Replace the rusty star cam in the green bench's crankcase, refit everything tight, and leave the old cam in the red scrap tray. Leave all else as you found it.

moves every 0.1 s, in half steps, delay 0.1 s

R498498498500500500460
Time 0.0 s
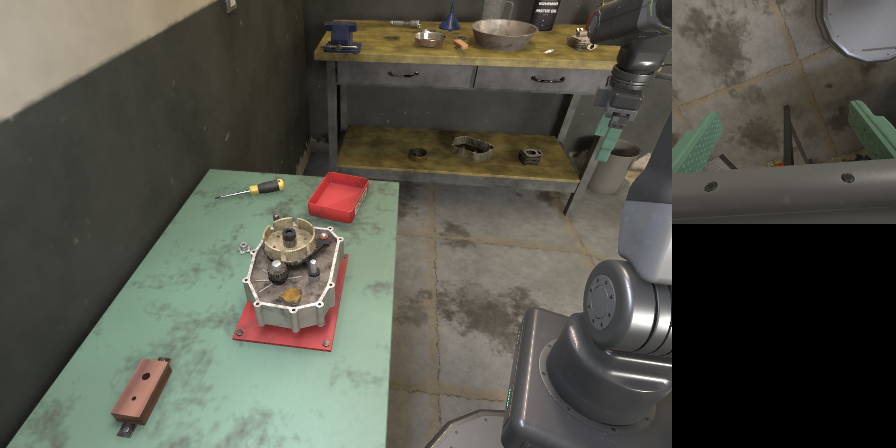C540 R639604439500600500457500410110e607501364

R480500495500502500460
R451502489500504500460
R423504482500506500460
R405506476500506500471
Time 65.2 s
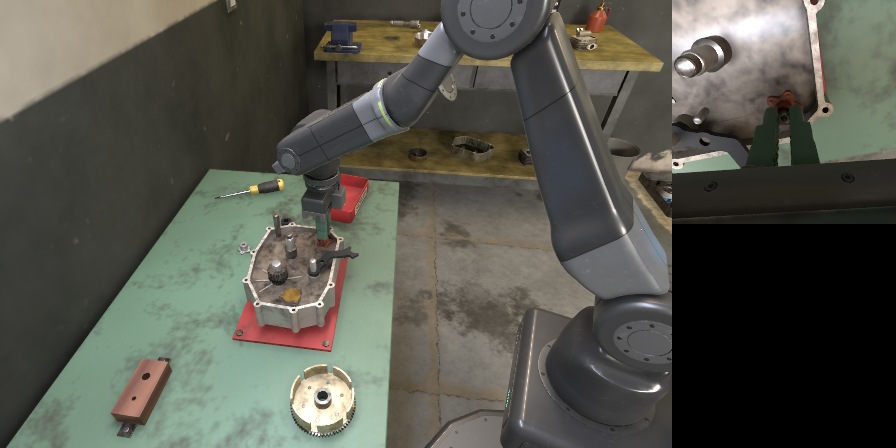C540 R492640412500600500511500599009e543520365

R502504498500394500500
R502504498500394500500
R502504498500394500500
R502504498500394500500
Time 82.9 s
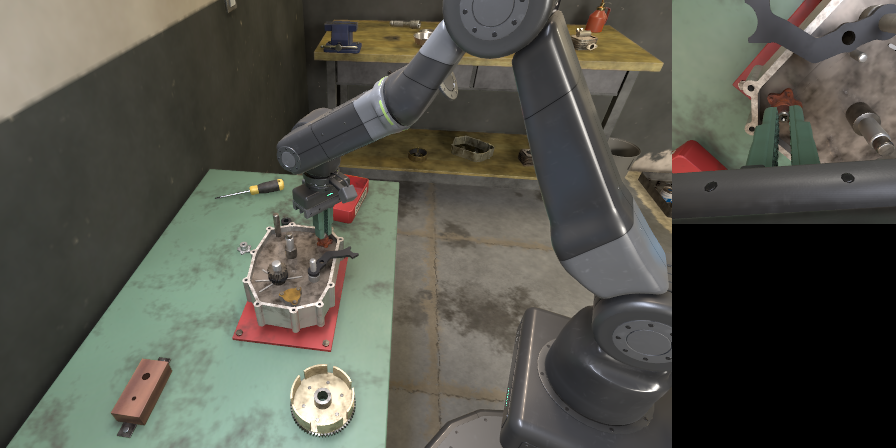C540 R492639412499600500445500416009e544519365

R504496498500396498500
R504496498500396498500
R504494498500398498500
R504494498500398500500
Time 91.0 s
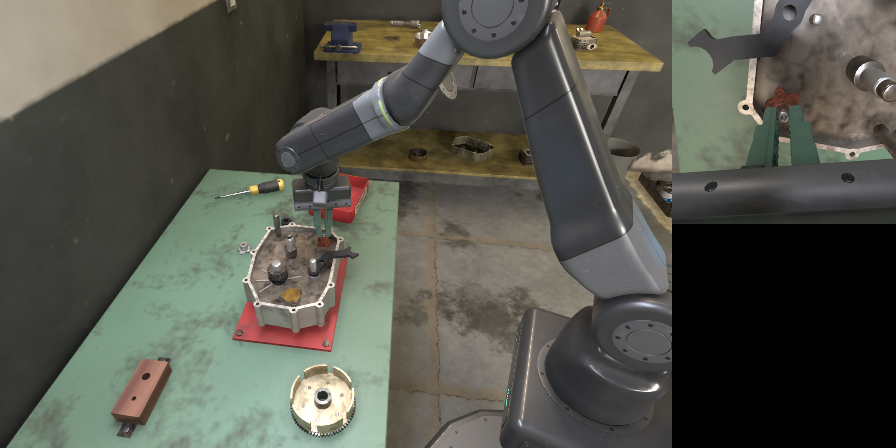C540 R492639412500600501408500461009e544519365

R504494496498398500500
R504496496500396500500
R502498498500396500500
R502498498500396500500
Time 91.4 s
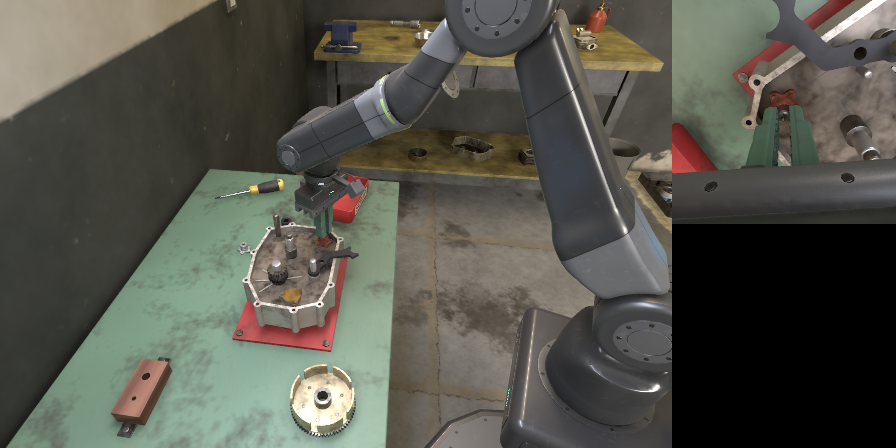C540 R492639412500600500463500407009e544519365

R502498498500398500500
R502498498500398500500
R502498498500396498500
R502498500500396498500
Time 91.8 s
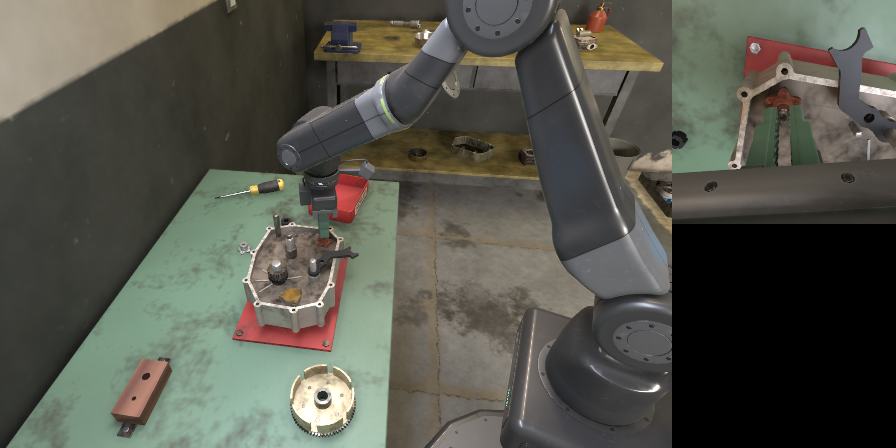C540 R492638412500600500531500405009e544519365

R502498500500398500500
R502498500500398502500
R500498498500396502500
R500498498500396500500
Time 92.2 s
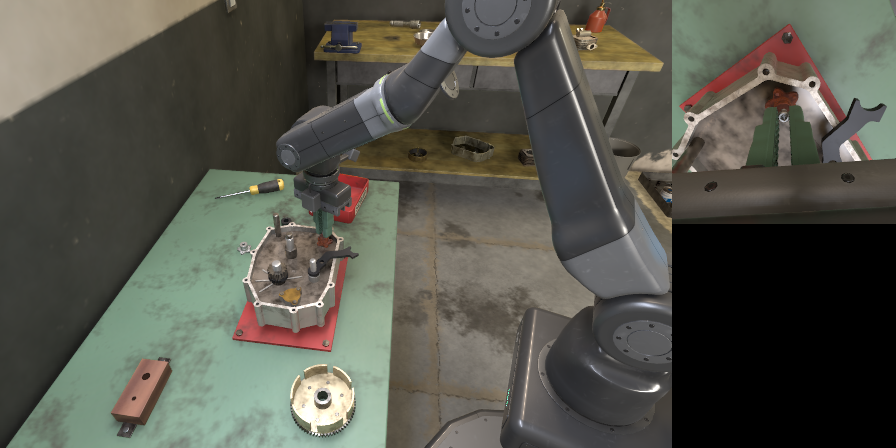C540 R492638412500600500590500456009e544519365

R500498498502398500500
R502498500500398500500
R502498500500396500500
R502498500500396500500
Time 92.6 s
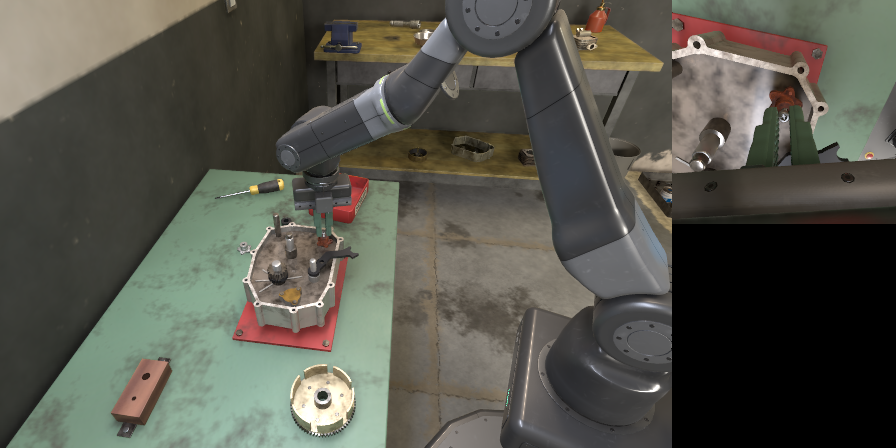C540 R492638412500600500595500533009e544519365

R502498498500404500500
R502498498500442500500
R500498498500480502500
hold
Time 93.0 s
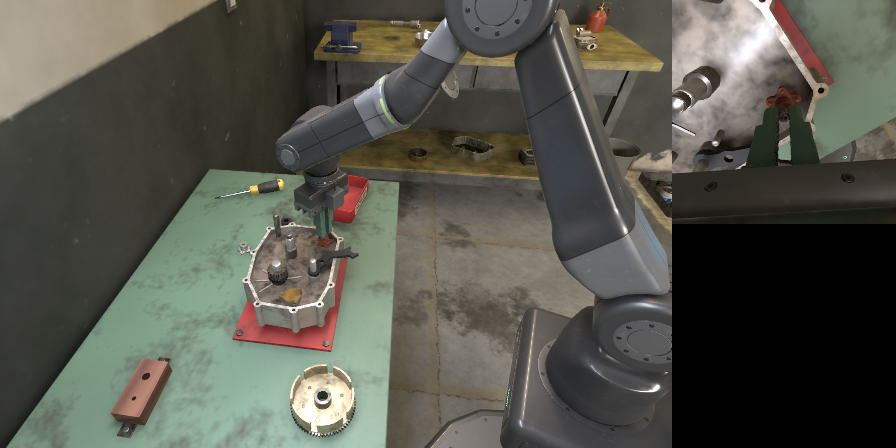C540 R492638412500600500563500578009e544519365

hold
R502500500
R502502500500500500523
R502502498
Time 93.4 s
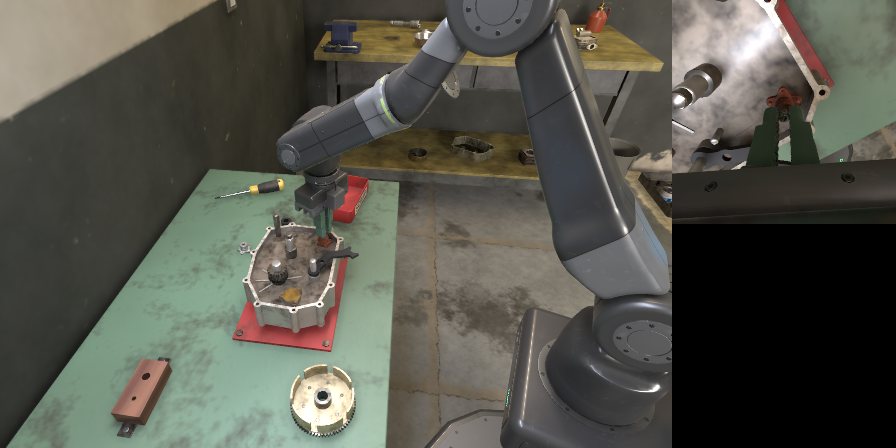C540 R492639412500600500562500578009e544519365

hold
hold
R502498500500504500500
R502502500500516500500
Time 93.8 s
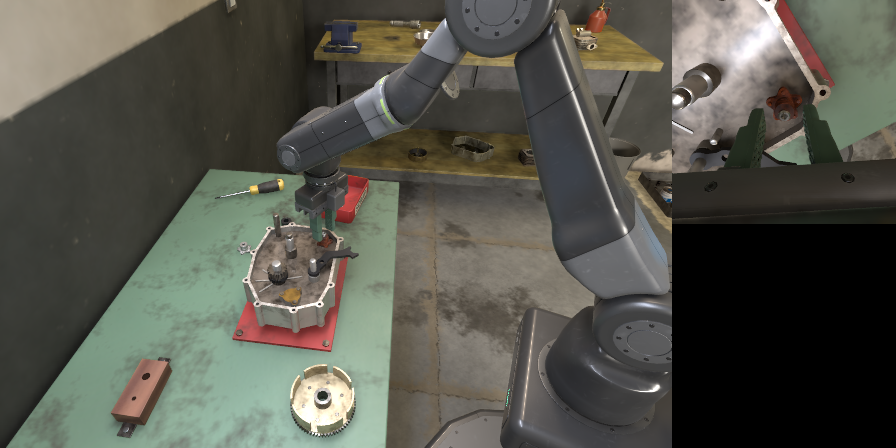C540 R492639412500600500563500578032e544519365

R500506498500530500500
R500508498500536500500
R502508498500536500500
R502508500500536500500
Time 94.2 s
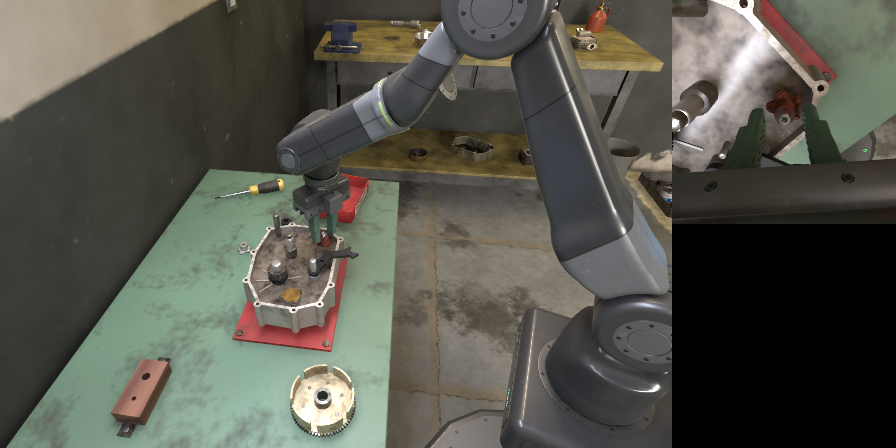C540 R492641412500600500580500559032e543520365

R502506500500532500500
R500504498500520500500
R502500498
hold
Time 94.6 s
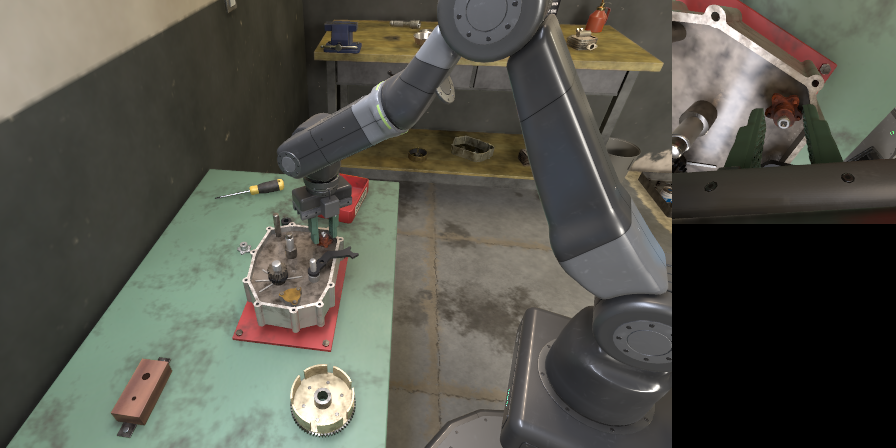C540 R492642412500600500589500546032e542520366

R502498500500500500468
hold
hold
hold
hold
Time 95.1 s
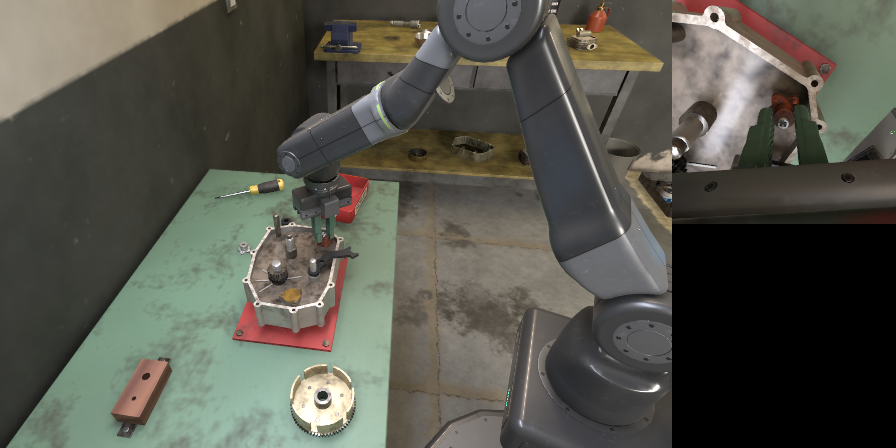C540 R492642412500600500589500546017e542520366

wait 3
R500496498502496500500
R500494498502492500500
R502494498500490500500
R502496500500490500500
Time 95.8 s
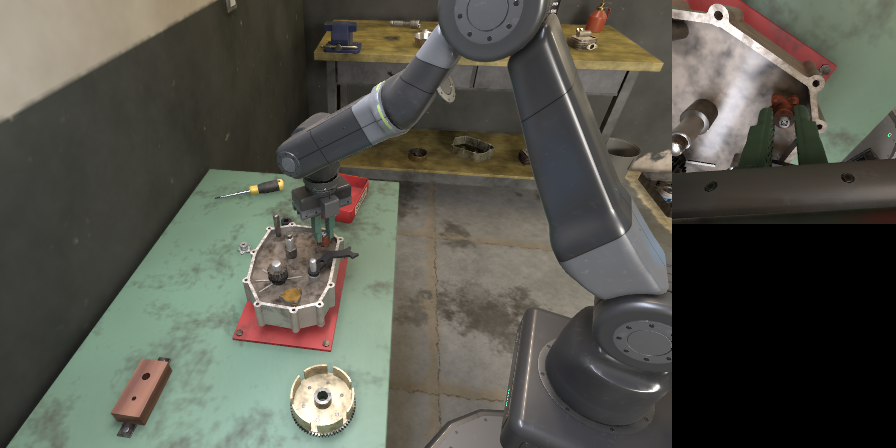C540 R492641412500600500586500550017e543520365

R502496500500490500500
R502494498500492500500
R502494498500492500500
R500494498500490500500
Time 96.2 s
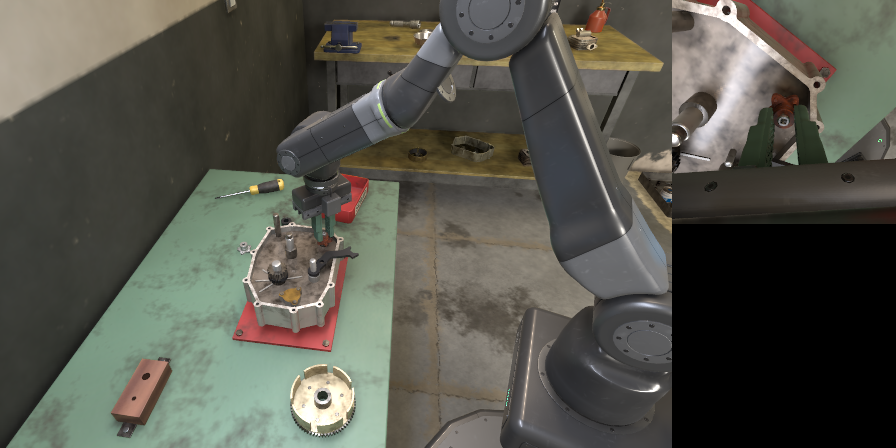C540 R492640412500600500583500555017e543519365

R502494500500490500500
R502494500500492500500
R502496498500492500500
R500496498500492500500
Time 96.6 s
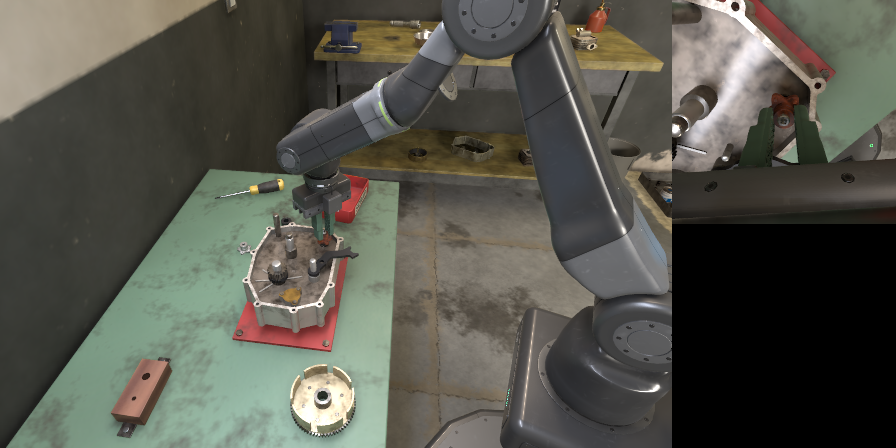C540 R492639412500600500579500562017e543519365

R502494498500490500500
R502494500500490500500
R502494500500492500500
R500496498500492500500
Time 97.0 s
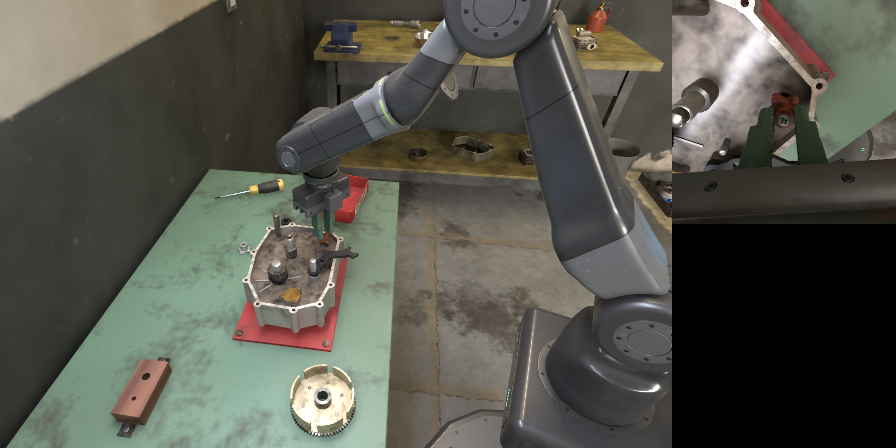C540 R492639412500600500574500567017e544519365

R502496498
hold
hold
hold
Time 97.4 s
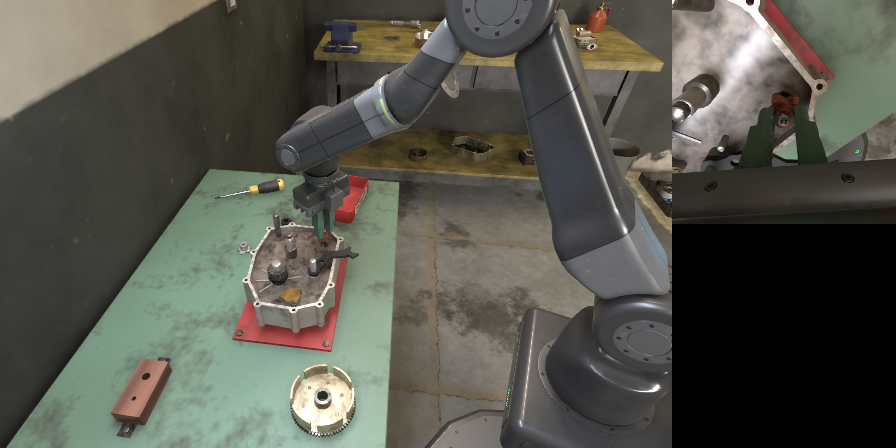C540 R492638412500600500573500569017e544519365

R502474502500506502500
R501452512500514502500
R508464537500524500500
R510492565500530498500
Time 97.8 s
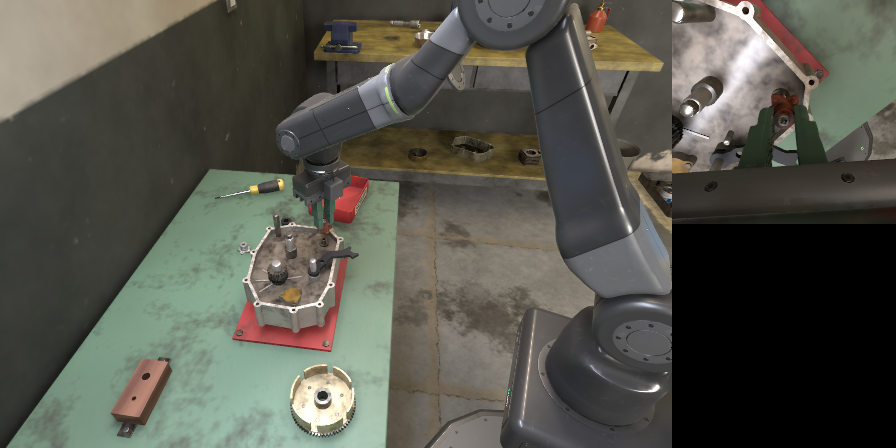C540 R493632416500600500580500560017e547517365

R513512589500532500500
R516520599500534500500
R518524603500534500500
R516526605502532500500
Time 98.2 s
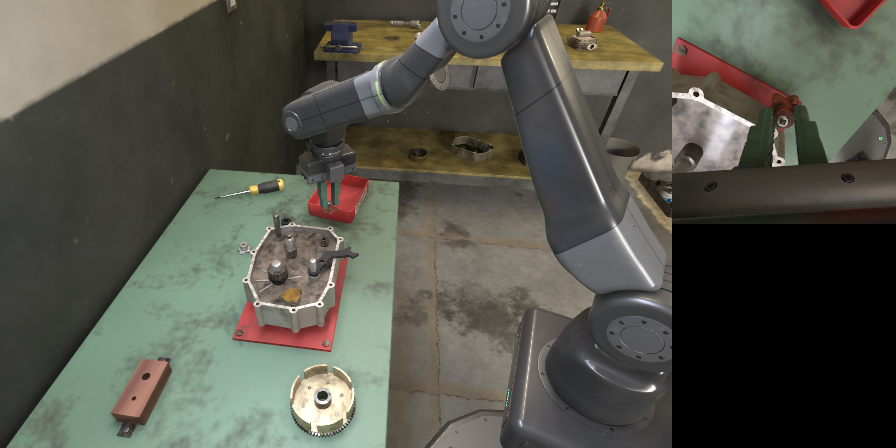C540 R496636437500600499592500538017e544525378

R516526603502532500500
R516526603502532500500
R518526603502532500500
R516524599502532500500
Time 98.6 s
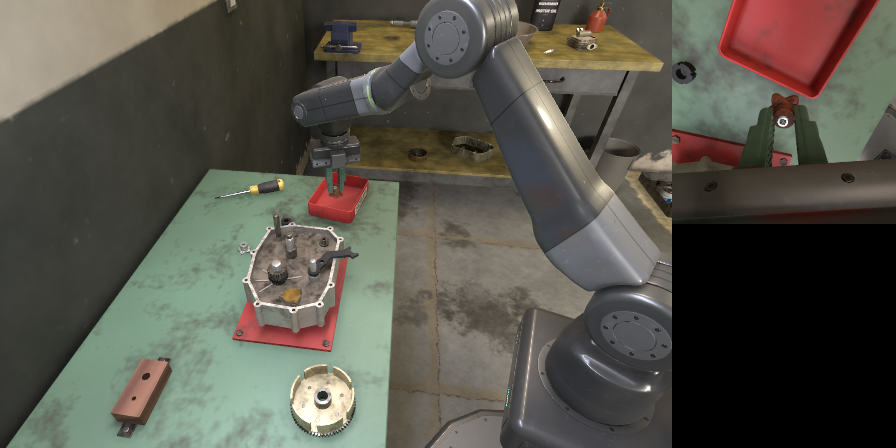C540 R500642461500600500599500514017e543537393

R513520583502534500500
R510514563500530500500
R506506532500518500500
hold
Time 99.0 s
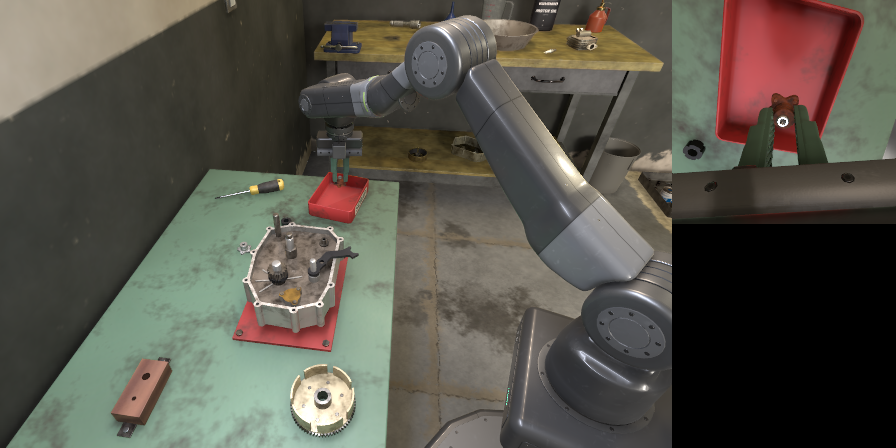C540 R502646475500600499600500493017e542546402

hold
hold
hold
R500526498
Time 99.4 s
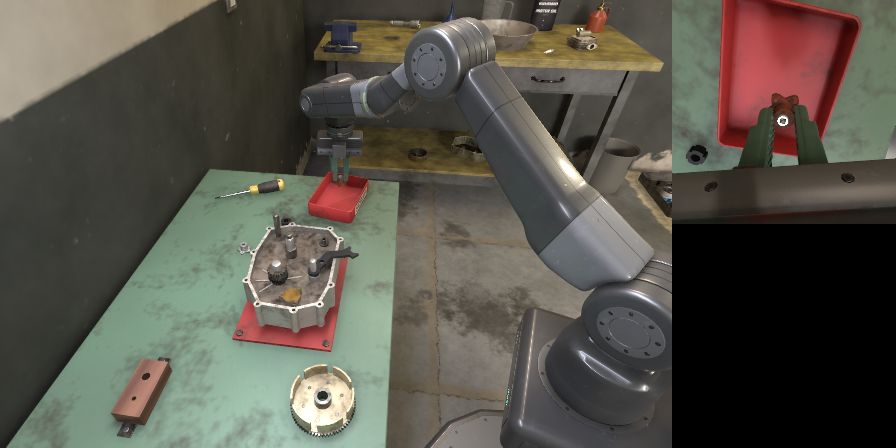C540 R502646475500600500600500493017e542546402

R500552498
R500560498
R500552496
R500536496
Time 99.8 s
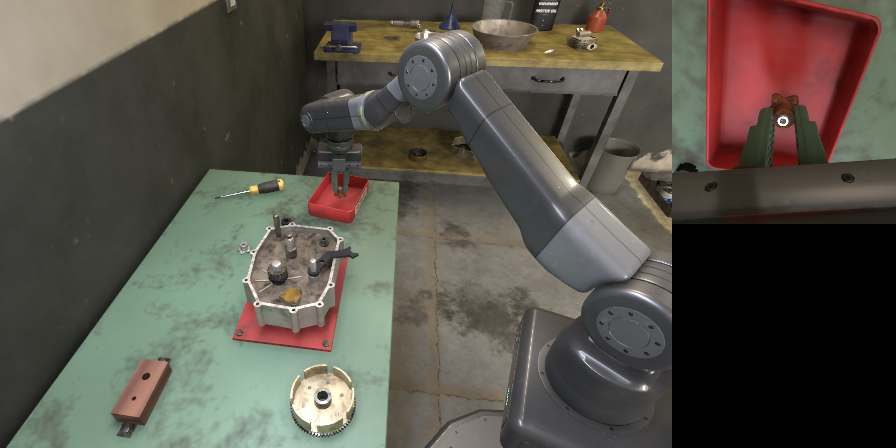C540 R502659475501600499600499493017e540552405

R502522498
R502514498
R502512498
R500506498
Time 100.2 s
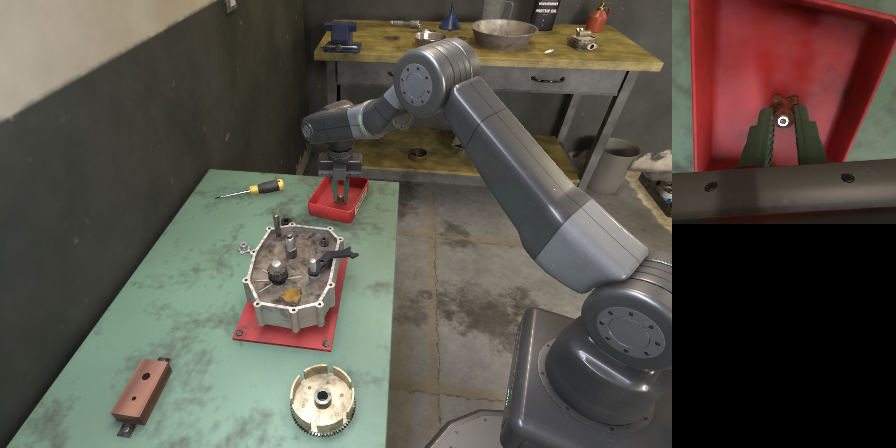C540 R502662475500600500600500493017e539555406

hold
hold
R500502498502500500517
hold
hold
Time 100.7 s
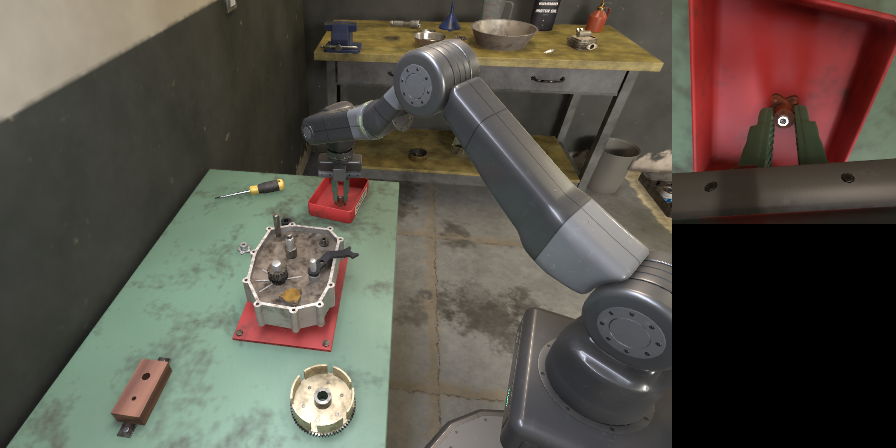C540 R502663475500600500600500493024e539555406

hold
hold
hold
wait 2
R500468496500498500500
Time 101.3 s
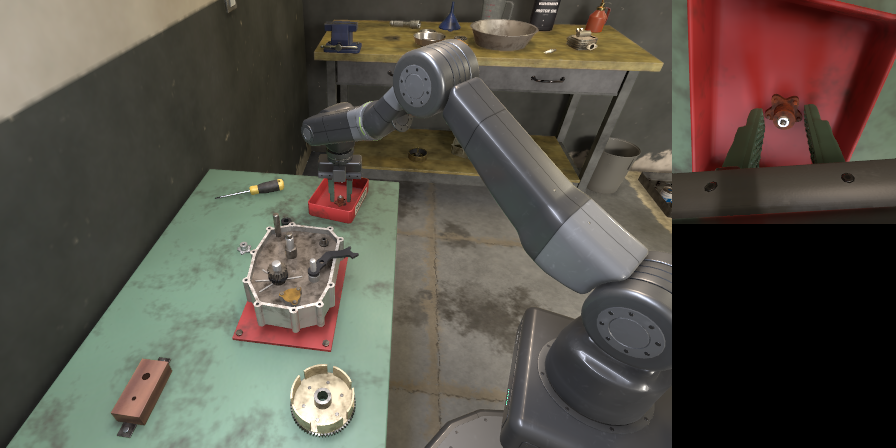C540 R502663475500600500600500493034e539555406

R498442496500494500503
R487438485500490502500
R470452472500488500500
R446470457500486500500
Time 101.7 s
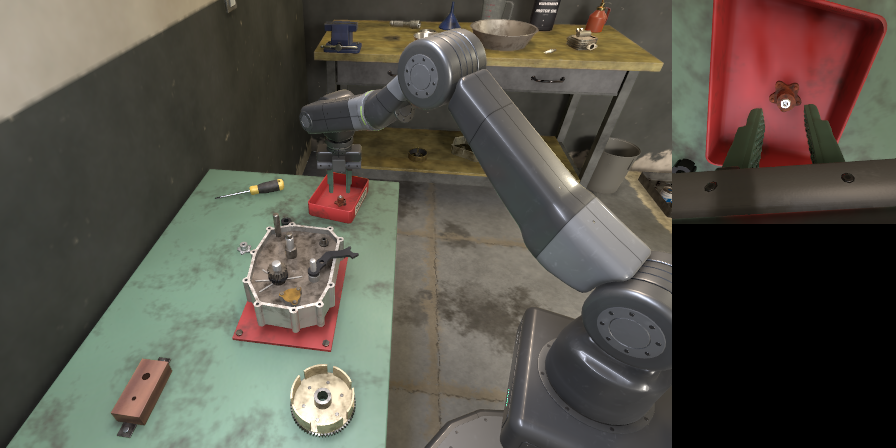C540 R499653473500600500600500499037e540548402

R429486444500486500500
R421490437500486500500
R422490435500484500500
R422492435500484500500
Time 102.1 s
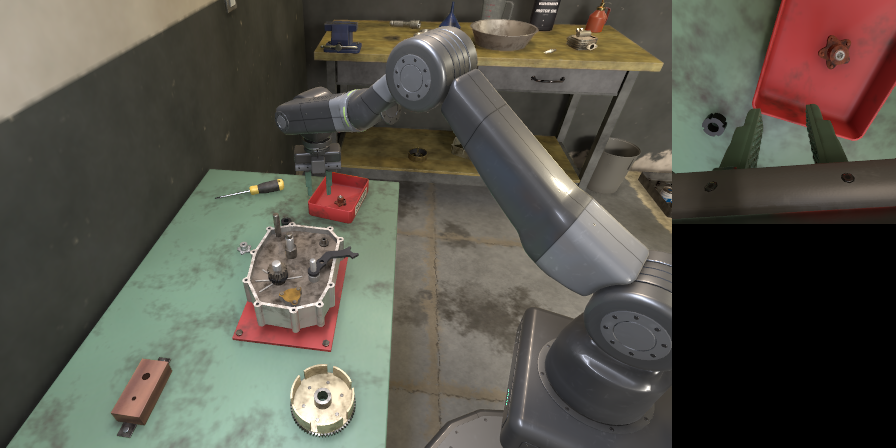C540 R483649461500600500600500510037e532548394

R420492435500486500500
R422492435500486500500
R421492437500486502500
R421494437500486502500
